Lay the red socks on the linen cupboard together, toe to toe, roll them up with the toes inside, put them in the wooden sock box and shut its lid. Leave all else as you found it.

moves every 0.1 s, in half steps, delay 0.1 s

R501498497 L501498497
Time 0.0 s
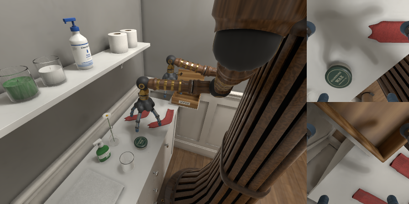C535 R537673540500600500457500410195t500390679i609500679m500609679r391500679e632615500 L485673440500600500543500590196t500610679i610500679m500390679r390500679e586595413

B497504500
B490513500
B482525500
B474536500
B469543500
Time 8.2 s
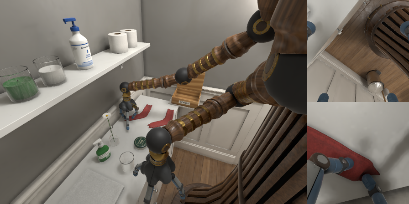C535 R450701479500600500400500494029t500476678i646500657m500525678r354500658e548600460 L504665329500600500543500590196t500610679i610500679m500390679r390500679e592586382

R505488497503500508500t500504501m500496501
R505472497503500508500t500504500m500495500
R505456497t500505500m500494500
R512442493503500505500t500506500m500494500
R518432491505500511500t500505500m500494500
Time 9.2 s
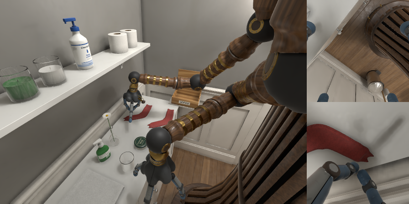C535 R459671475478597509403479493000t500491679i646500657m500510679r354500658e580617460 L504665329500600500543500590196t500610679i610500679m500390679r390500679e592586382

R549408477506500510500t500509495i495500505m500486492r505500505e546522483
R551410480504500507500t500511493i492500506m500484490r507500506e533514489
R552414484502498503500t500504498i492500506m500494497r508500507
R557422493502494499500t500502498i492500506m500495497r508500506
R562430501503488498500i492500506r503500502
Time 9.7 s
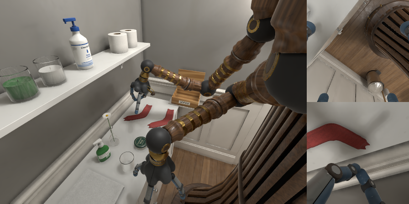C535 R472647471469594513405470491000t500493679i637500664m500508679r363500665e591621456 L504665329500600500543500590196t500610679i610500679m500390679r390500679e592586382

R567442510506482494500m500495497r500500499
R574454517506476491500t500503498r501500500e534494524
R581468525504474488500m500496498r502500501e541492524
R590478531503474486500r504500503e546492521
R595490535501474483500i501500499r503500502
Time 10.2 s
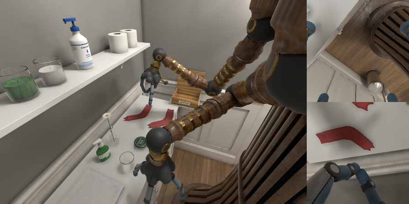C535 R490635475470595512407474473000t500492679i631500669m500508679r366500667e600622458 L504665329500600500543500590196t500610679i610500679m500390679r390500679e592586382

R600498539500474481500t500502499
R600500539499474479500e565476540
R600500539498472478500e579454571
R600500539495472477500e583434588
R594500538491474475500e575424587
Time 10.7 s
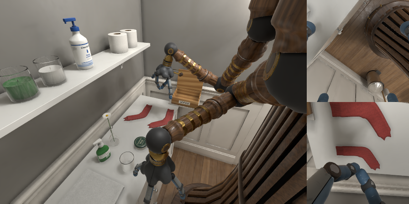C535 R519634487484599507415490448000t500491679i631500668m500508679r369500669e622613470 L504665329500600500543500590196t500610679i610500679m500390679r390500679e592587382

R584500533492476476500t500502498m500497498e565420582
R571500527492480479500e560418574
R559498522494488487500e555428555
R548496517e554444534
R534498509m500497498e543460520
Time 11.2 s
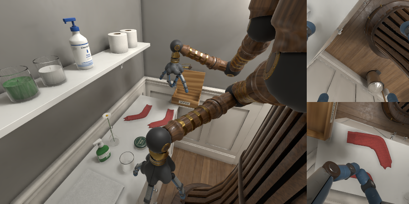C535 R539634495500600501424500435000t500491678i632500668m500507678r369500669e640595486 L504665329500600500543500590196t500610679i610500679m500390679r390500679e592587382

R523498507e527470514
R514498503e514482508
hold
hold
R471510492500506500500r499500500e480480524
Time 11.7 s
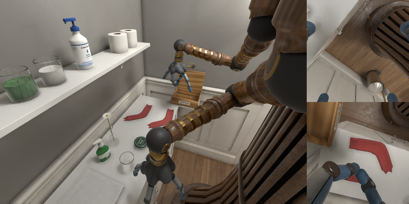C535 R544634496500600500424500435000t500491678i632500668m500508678r369500669e644591488 L504665329500600500543500590196t500610679i610500679m500390679r390500679e592587382

R445524487500512500500t500497500i503500498m500503500r496500498e460460546
R432530486500514500500t500486501i509500493m500514501r490500493e447452552
R428530483500514500500t500483500i513500491m500523501r488500490e439458545
R426530483501516502500t500481500i511500492m500521501e433484528
R427530482501516502500t500489500i507500494r493500494
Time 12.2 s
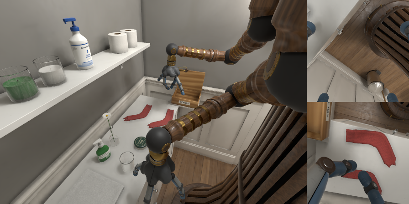C535 R528642494501600500417501444025t500477678i641500661m500522678r359500662e628581499 L504665329500600500543500590196t500610679i610500679m500390679r390500679e592587382

R427530482499516503500
R427532484501516502500i501500499m500502500
R427532484501516502500 L501500497
R426532483501514502500m500499500
R426532483501514502500t500501500
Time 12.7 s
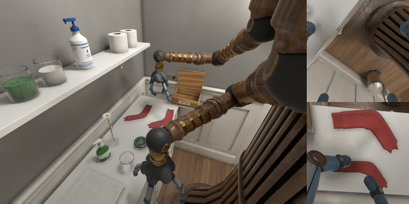C535 R507651490501600499410501457042t500469679i646500657m500531679r354500657e608587498 L504665329500600500543500590196t500610679i610500679m500390679r390500679e592587382

R426532483502516503500
R427532482502516503500
R427532482501516502500e429506485
R427532484501516502500
R427530484502516503500
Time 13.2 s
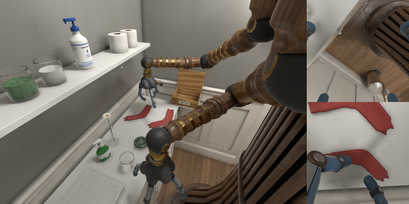C535 R489660486501600499405501470040t500470679i646500658m500530679r354500657e592590494 L504665329500600500543500590196t500610679i610500679m500390679r390500679e592587382

R426532483502514503500
R427530484501514502500
R427532484501516502500e425506462
R426532483502516503500
R427532482502516503500
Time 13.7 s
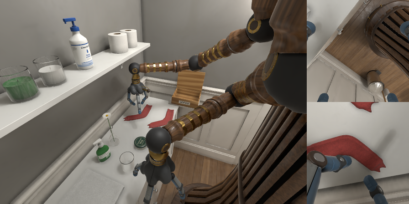C535 R466670482501600499401501486040t500470679i646500658m500530679r354500657e567591484 L504665329500600500543500590196t500610679i610500679m500390679r390500679e592586382

R429530485504516502500
R432528486504514502500
R442524486501512502500
R469512491
R491502496
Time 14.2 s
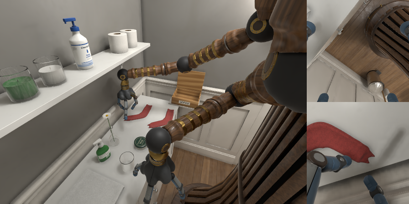C535 R449678479501600499400501498040t500470679i646500658m500530679r354500657e551588476 L503665329500600500543500590196t500610679i610500679m500390679r390500679e592586382

R502498499502500503500
hold
R502500496
R503522498500498500500
R508546497
